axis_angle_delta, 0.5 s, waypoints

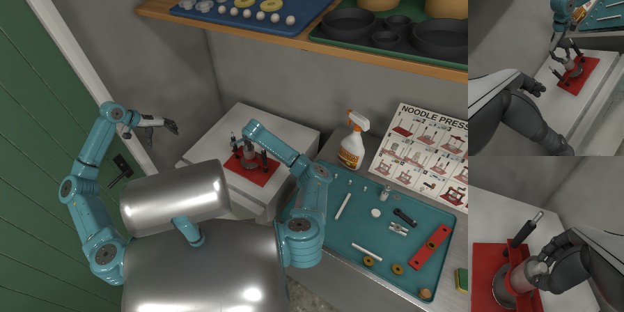R 614 -132 95, 1 3 -100, 100 9 2, 24, tips 15 27 124, 24 67 126, 7 67 125. L 552 198 271, 0 0 -100, -50 86 0, 96, tips 15 12 123, 21 -106 124, 4 -106 125. Base. Camera -199 -162 986, 65 8 -76, -5 -99 -15

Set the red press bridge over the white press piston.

right position: 0.0 0.0 0.0; gripper: 4.8; thumb: 0.0 -1.2 0.0; index: 0.0 1.1 0.0; middle: 0.0 1.1 0.0
left position: 0.0 0.0 0.0
base: 0.0 0.0 0.0
